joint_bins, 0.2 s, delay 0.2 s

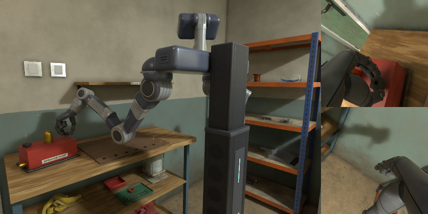R joints 95 50 -17 69 52 -104 -64, 231 -663 114, 0 0 -100, 100 0 0, 96, tips 15 -12 123, 21 106 124, 4 106 125, -13 107 122, -28 104 102. L joints 10 47 9 76 -27 -90 28, 592 415 125, 0 0 -100, -59 -81 0, 26, tips 16 -25 124, 24 -66 125, 7 -66 125, -10 -43 56, -22 -42 51. Torso joints 575. Base. Camera -487 698 398, 74 -66 -13, -67 -74 0

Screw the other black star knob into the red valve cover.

128 128 128 128 128 128 128 255 128 128 128 128 128 128 128 128 128 128 128 128 128 128 128 141 123 130 135 171 137 63 31 128 128 128 128 128 128 128 128 128 128 128 128 128 128 128 128 128 128 128
